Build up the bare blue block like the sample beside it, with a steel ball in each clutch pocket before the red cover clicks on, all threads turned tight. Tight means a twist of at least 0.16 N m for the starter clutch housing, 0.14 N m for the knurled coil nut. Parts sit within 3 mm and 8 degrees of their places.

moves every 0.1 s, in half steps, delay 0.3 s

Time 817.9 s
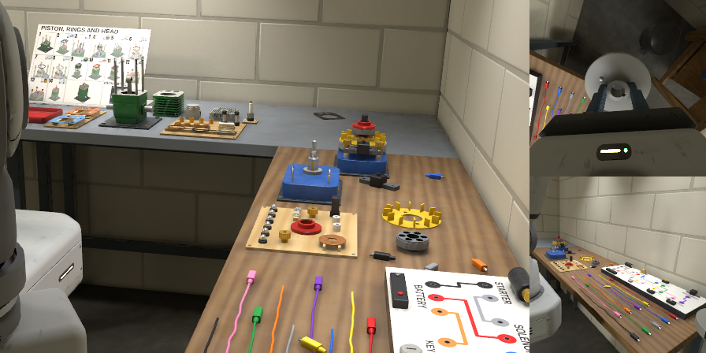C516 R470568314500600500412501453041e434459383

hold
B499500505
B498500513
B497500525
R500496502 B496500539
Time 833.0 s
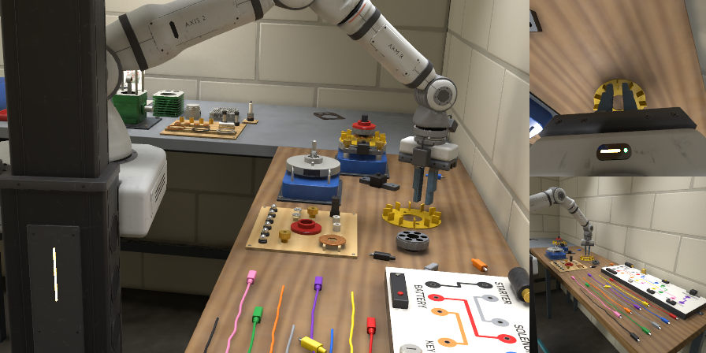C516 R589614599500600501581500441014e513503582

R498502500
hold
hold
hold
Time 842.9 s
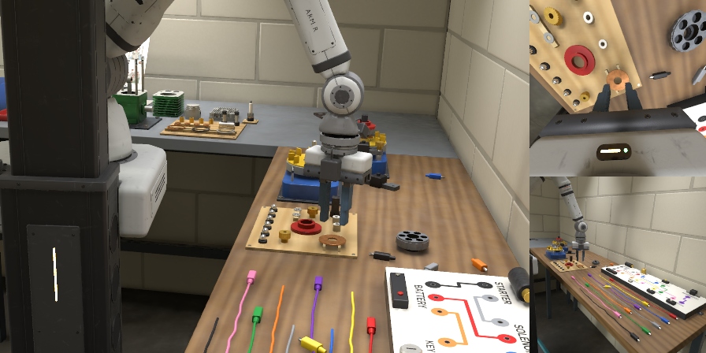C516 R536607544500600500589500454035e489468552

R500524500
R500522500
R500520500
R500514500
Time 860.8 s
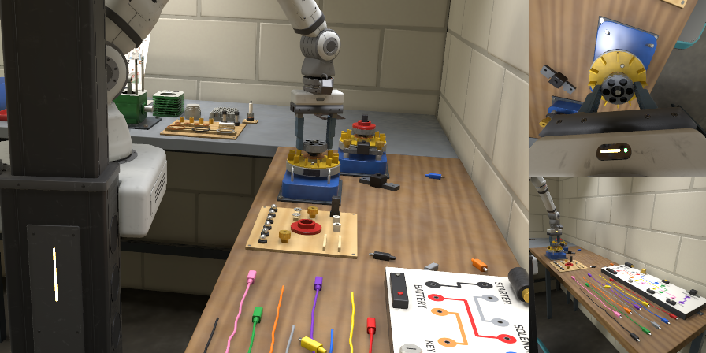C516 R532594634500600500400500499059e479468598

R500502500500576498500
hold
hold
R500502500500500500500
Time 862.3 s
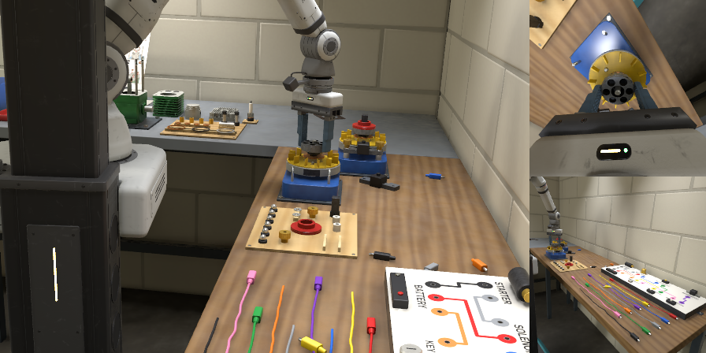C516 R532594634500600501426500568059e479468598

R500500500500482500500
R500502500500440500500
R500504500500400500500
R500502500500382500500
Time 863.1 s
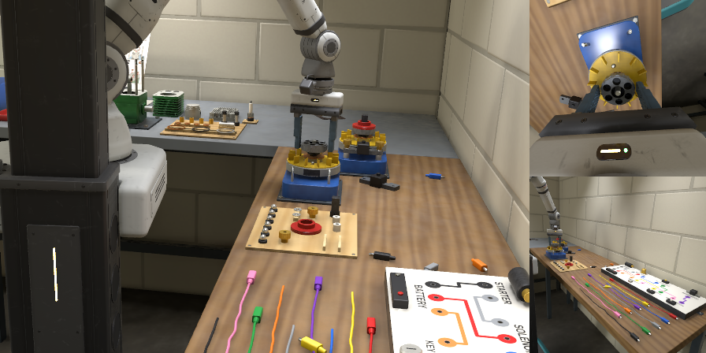C516 R532594634500600500400500507066e479468598

R500500500500380500500
R500500500500380500500
R500500500500380500500
R500500500500380500500
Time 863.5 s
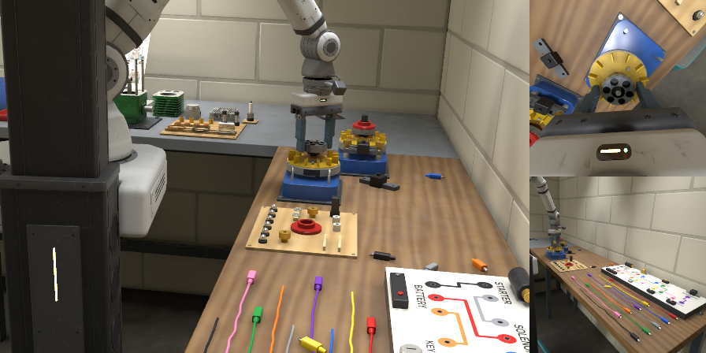C516 R532594634500600501427500431066e479468598

R500500500500380500500
R500500500500380500500
R500500500500380500500
R500498500500380500500
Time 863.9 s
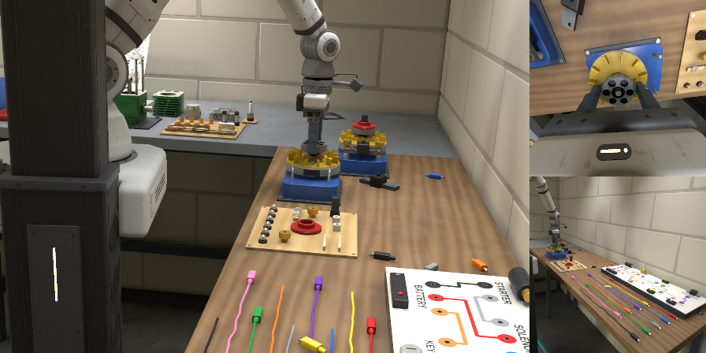C516 R532594634500600501502501400066e479468598

R500498500500380500500
R500500500500380500500
R500500498500380500500
R500500498500380500500
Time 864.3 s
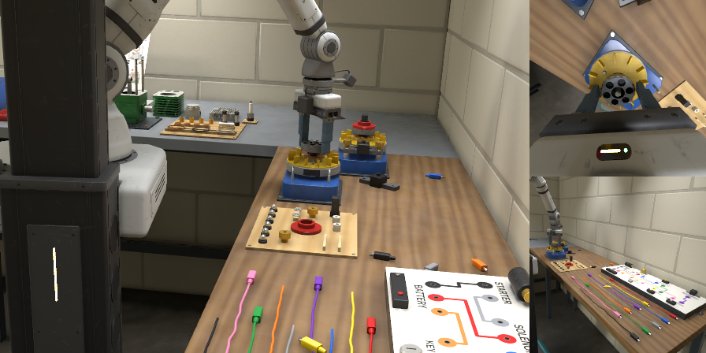C516 R532594634500600501575501434066e479468598

R500498500500380498500
R498500500500380498500
R498500500498380500500
R500500500498380500500
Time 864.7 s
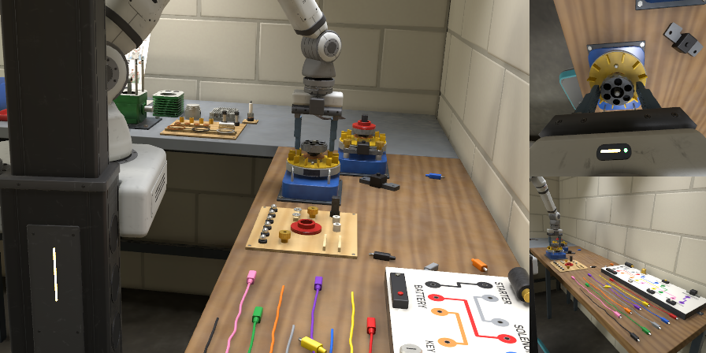C516 R532594634500600501599500510066e479468598

R502500502500380500500
R500500500500380500500
R500500498500380500500
R500500500500380500500
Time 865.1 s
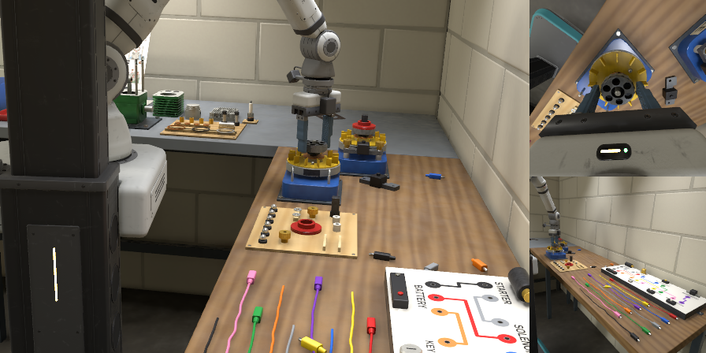C516 R532594634500600500560500580066e479468599

R500500500500398500500
R500498500500440500500
hold
hold
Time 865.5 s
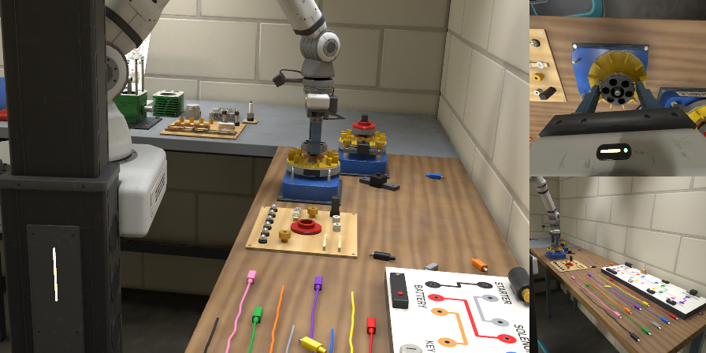C516 R532594634500600500481500598066e479468599

R500500500
R500500500500500500482
hold
hold
hold
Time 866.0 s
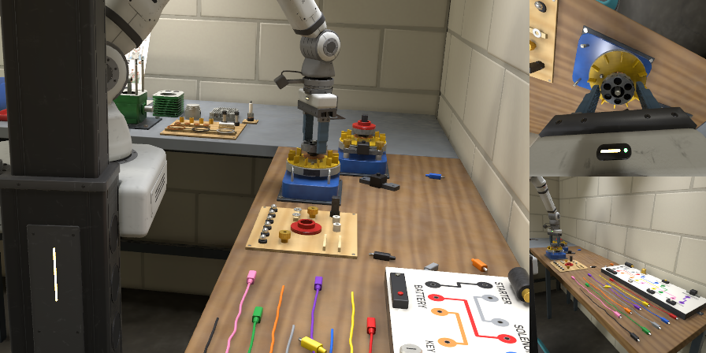C516 R532594634500600500466500594066e479468598

R500500500500504500500
R500500500500538500500
R500500500500582500500
R500500500500612500500
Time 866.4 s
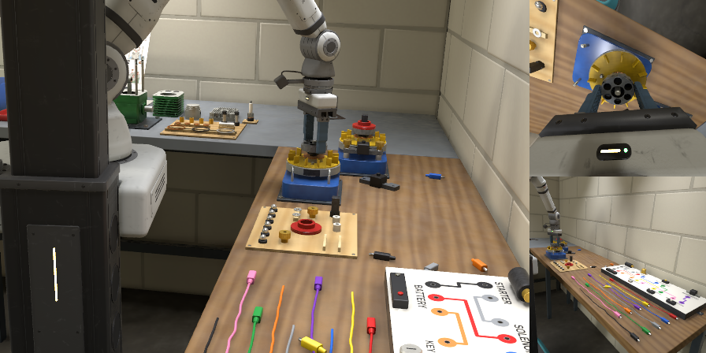C516 R532594634500600500465500594059e479468598

R500500500500620500500
R500500500500620500500
R500500502500620500500
R500500502500620500500
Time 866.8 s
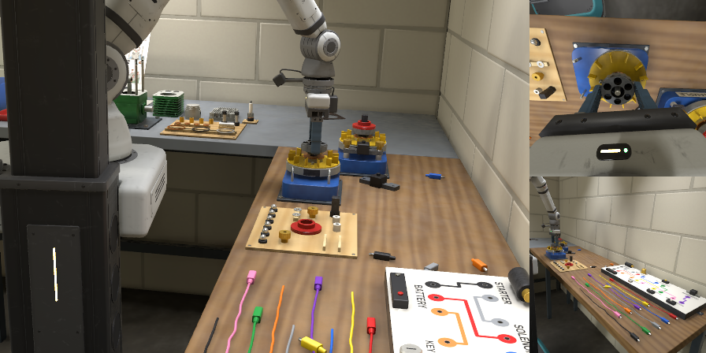C516 R532594634500600500521500598059e479468598

R500500502500620500500
R500500502500620500500
R500500502500620498500
R500500502500622498500
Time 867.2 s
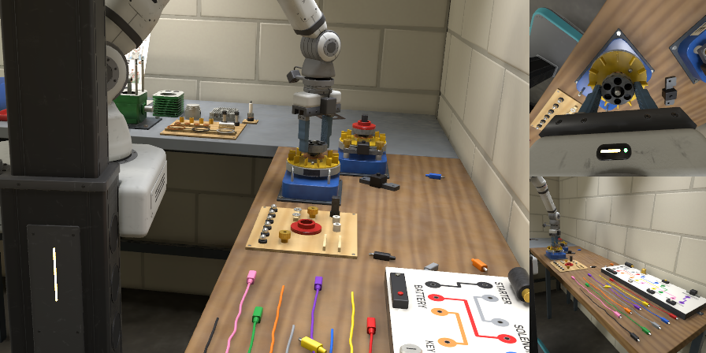C516 R532594634500600500586500550059e479468598

R500500502500622498500
R500500502500620498500
R502500502500620498500
R502500502500620498500
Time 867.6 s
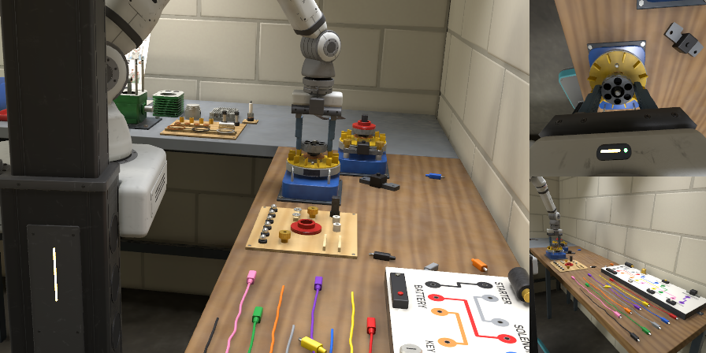C516 R532594633500600500595500470059e479468598

R502500502500622498500
R502500502500620498500
R502500500500620498500
R502500500500620500500
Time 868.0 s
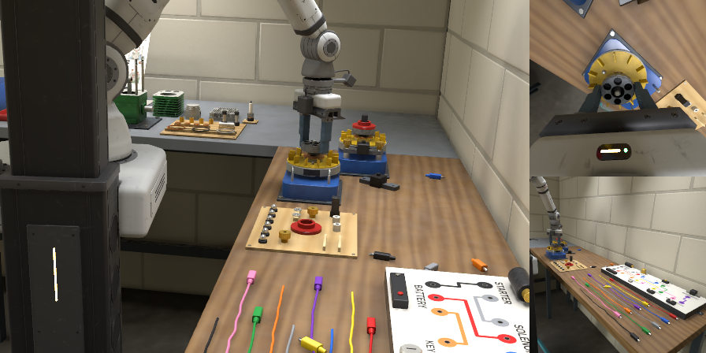C516 R532594634500600501542501409059e479468598

R502500500500622500500
R502500500500622500500
R502500500500620500500
R502500500500620500500
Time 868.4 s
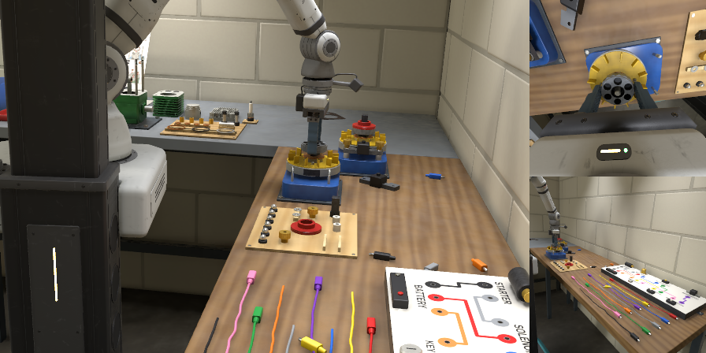C516 R532594634500600501461501408059e479468598

R502500500500620500500
R500500500500620500500
R500500500500620500500
R500500500500622500500
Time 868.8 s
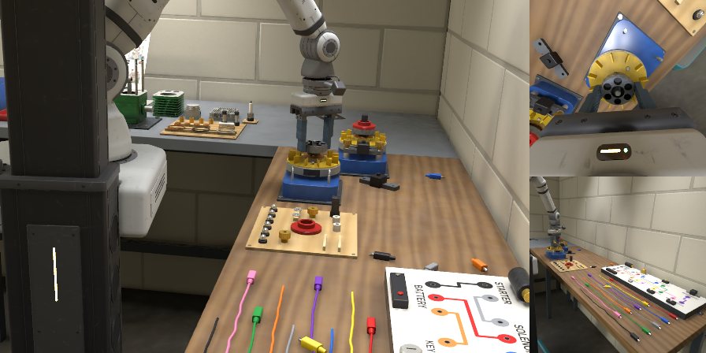C516 R532595634500600501406500467059e479468598

R500500500500618500500
R500500500500584500500
R500500500500538500500
hold
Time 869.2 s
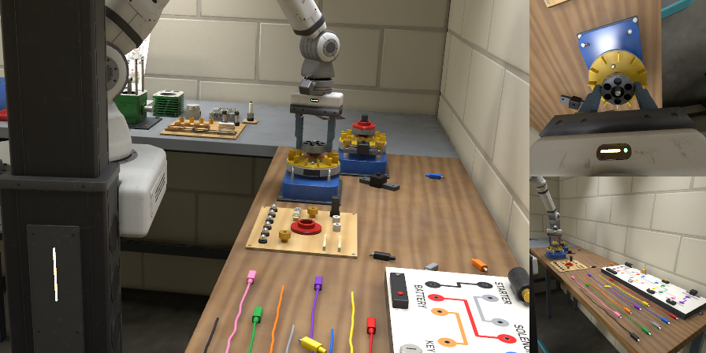C516 R532595634500600500412500547059e479468598

hold
R500500500500500500510
R500500500500500500507
hold
hold
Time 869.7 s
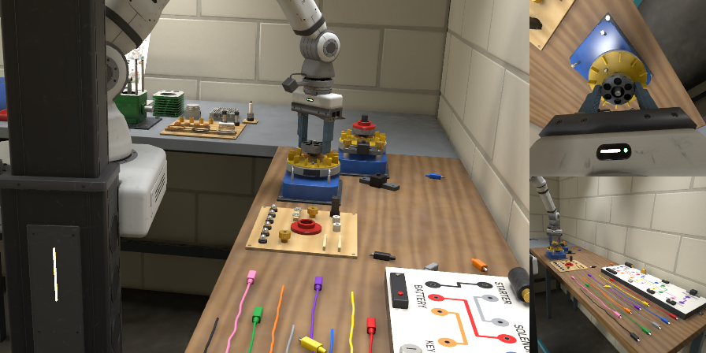C516 R532595634500600500428500569059e479468598

R500500500500484500500
R500500500500440500500
R500500500500400500500
R500500500500382500500
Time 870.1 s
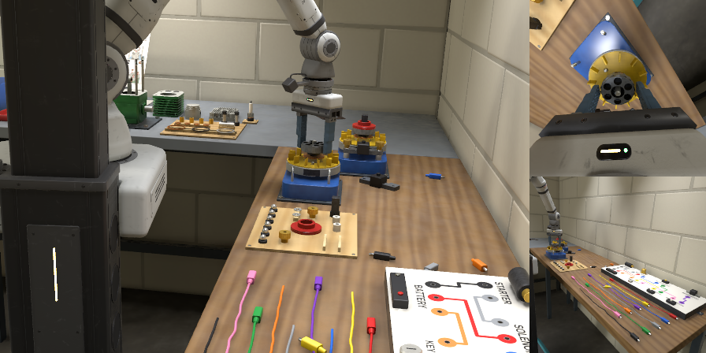C516 R532595634500600500427500569066e479468598

R500500500500380500500
R500500500500380500500
R500500500500380500500
R500500500500380500500
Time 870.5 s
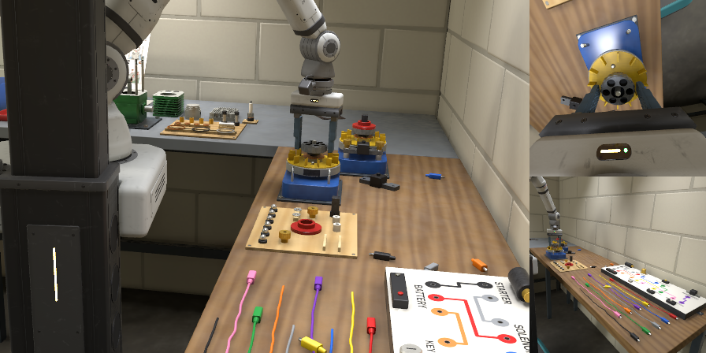C516 R532595634500600500400500509066e479468598

R500498500500380500500
R500498500500380500500
R500500500500380500500
R500500500500378500500
